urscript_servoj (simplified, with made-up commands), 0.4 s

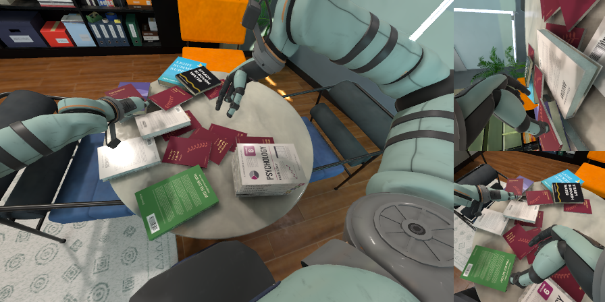R joints 77 87 -37 123 136 -90 108, 431 -180 992, -40 59 -70, 85 -5 -52, 41, tips 13 3 104, 13 76 105, 5 37 63. L joints 82 43 -68 88 45 -38 8, 681 15 832, 70 6 -71, -24 96 -16, 41, tips 13 -3 104, 13 -75 105, 5 -37 62. Torso joints 137. Base. Head -26 43. Camera 196 -47 1232, 46 -31 -83, -42 -90 11
right: servoj([1.3511, 1.5136, -0.6538, 2.1508, 2.3784, -1.5633, 1.8890])
right: rq_move(125)
right: set_thumb([0.013, 0.003, 0.104])
right: set_index([0.013, 0.076, 0.105])
right: set_middle([0.005, 0.037, 0.063])
left: servoj([1.4351, 0.7488, -1.1911, 1.5317, 0.7859, -0.6609, 0.1321])
left: rq_move(126)
left: set_thumb([0.013, -0.003, 0.104])
left: set_index([0.013, -0.075, 0.105])
left: set_middle([0.005, -0.037, 0.062])
set_torso([0.137])
set_base([0.000, 0.000, 0.0000])
set_head([-0.4531, 0.7443])

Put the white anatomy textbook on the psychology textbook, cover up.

right: servoj([1.3036, 1.2758, -0.7132, 1.8789, 2.2158, -1.5767, 1.5953])
right: rq_move(126)
left: servoj([1.4364, 0.7451, -1.1465, 1.5092, 0.9477, -0.7495, 0.2695])
left: set_thumb([0.014, -0.003, 0.104])
